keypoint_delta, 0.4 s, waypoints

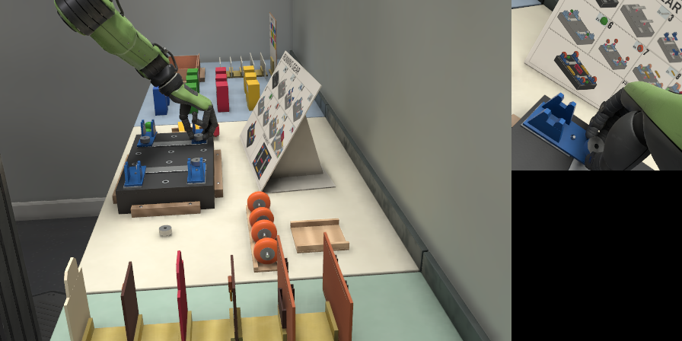R -164 484 1379, -2 100 0, 100 2 9, 16, tips 12 30 124, 25 60 124, 7 64 126, -10 42 57. Base. Camera 566, -1 39 92, 100 3 0

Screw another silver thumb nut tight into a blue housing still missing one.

R496500498523501513489500491t509535485i496487495m498480490r500501499 B500500500
